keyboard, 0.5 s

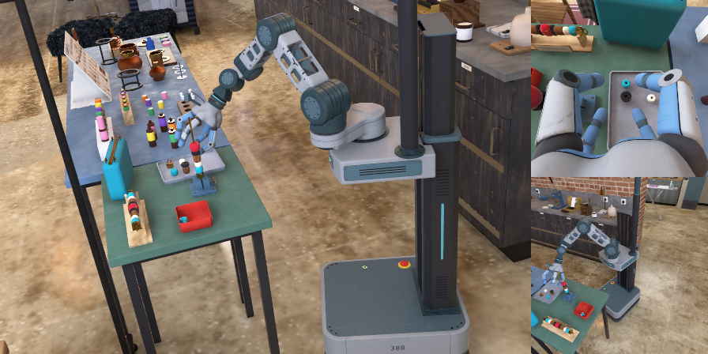R -374 894 1959, -67 71 -22, 26 50 83, 75, tips 0 -47 157, 47 0 157, 0 47 158, -46 0 157. Base. Camera 1013, -6 47 88, 99 12 0

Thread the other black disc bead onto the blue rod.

> a32 f23 w4 q1
